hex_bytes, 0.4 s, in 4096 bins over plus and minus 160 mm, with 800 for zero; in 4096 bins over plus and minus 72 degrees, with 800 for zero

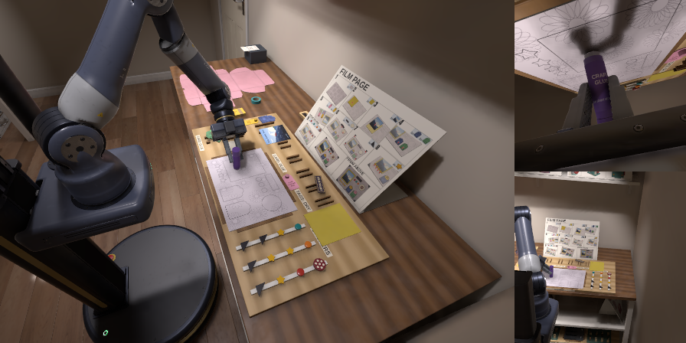R -64 527 574, 28 64 -72, 93 0 36, 23. Base. Camera 594, 1 72 70, 100 -1 0

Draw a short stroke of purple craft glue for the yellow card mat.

8009647FD800800800FF0800800800
